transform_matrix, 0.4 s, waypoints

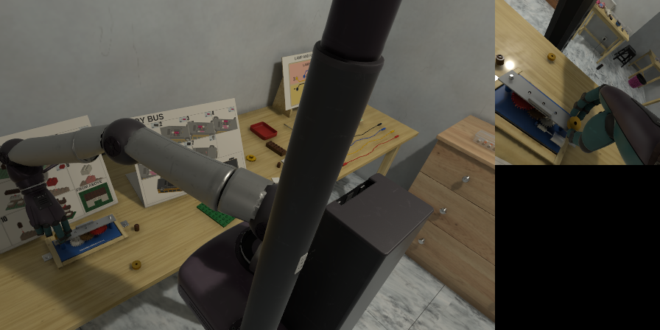R 542 285 835, 0 0 -100, -100 -8 0, 21, tips 14 29 124, 23 63 124, 6 65 126, -10 43 56, -22 42 51. Base. Camera -186 386 1621, 53 -59 -61, -65 -74 14
matrix: 0.075 -0.997 -0.001 0.542 -0.997 -0.075 0.001 0.285 -0.001 0.001 -1.000 0.835; gripper: 0.021; thumb: 0.014 0.029 0.124; index: 0.023 0.063 0.124; middle: 0.006 0.065 0.126; ring: -0.010 0.043 0.056; little: -0.022 0.042 0.051
base: 0.000 0.000 0.000

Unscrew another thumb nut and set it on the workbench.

matrix: -0.778 -0.628 -0.006 0.542 -0.628 0.778 0.007 0.284 0.000 0.010 -1.000 0.836; gripper: 0.038; thumb: 0.015 0.021 0.125; index: 0.023 0.072 0.125; middle: 0.006 0.073 0.126; ring: -0.010 0.042 0.061; little: -0.022 0.041 0.054
